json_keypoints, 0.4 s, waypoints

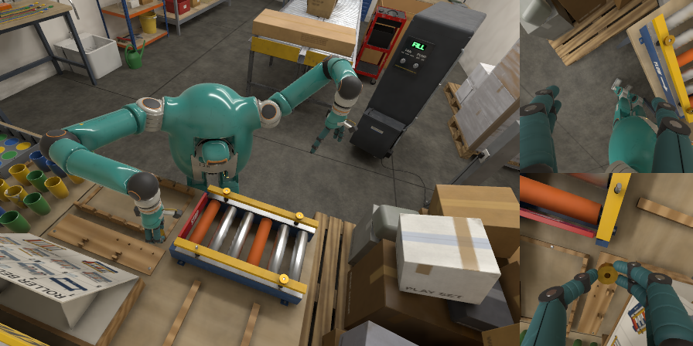R 469 -204 185, 0 -1 -100, 99 -16 0, 21, tips 0 -19 145, 12 18 146, -12 19 146. L 253 418 337, 0 0 -100, 45 -89 0, 126, tips 0 75 145, 12 -74 147, -12 -74 147. Base. Camera 897 -57 930, -64 23 -73, 20 97 12
{"right": {"points": [468.6, -203.0, 305.2, 448.5, -200.3, 185.2, 488.6, -206.9, 185.3], "thumb": [0.0, -19.3, 145.1], "index": [11.5, 17.7, 146.1], "middle": [-11.5, 19.3, 146.5]}, "left": {"points": [253.2, 418.1, 457.1, 286.0, 352.7, 337.2, 220.5, 483.3, 337.0], "thumb": [0.0, 75.1, 145.4], "index": [11.5, -74.1, 146.5], "middle": [-11.5, -74.1, 146.5]}, "base": [0.0, 0.0, 0.000]}

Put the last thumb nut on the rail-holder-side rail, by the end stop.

{"right": {"points": [511.1, -111.2, 304.7, 500.9, -118.7, 184.7, 522.5, -104.4, 184.7], "thumb": [0.0, -11.6, 142.5], "index": [11.5, 13.3, 144.9], "middle": [-11.5, 12.8, 144.8]}, "left": {"points": [253.1, 418.2, 457.1, 285.9, 352.7, 337.3, 220.4, 483.3, 337.0]}}
